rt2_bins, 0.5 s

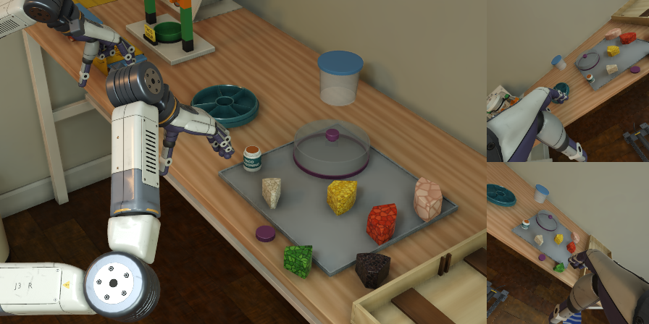R 584 -221 334, 0 0 -100, 100 0 0, 96, tips 15 -12 123, 21 106 124, 4 106 125, -13 107 122, -28 104 102. L 600 153 330, 0 0 -100, -100 0 0, 96, tips 15 12 123, 23 -106 124, 6 -106 125, -10 -40 71, -22 -38 64. Base. Camera 27 -1209 1156, 45 67 -59, 82 -57 -1

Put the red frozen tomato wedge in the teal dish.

0 128 128 128 128 128 128 0 128 128 128 128 128 128 128 128 128 128 128 128 128 128 128 128 128 128 128 128 128 0 128 128 128 128 128 128 128 128 128 128 128 125 129 128 126 144 128 120
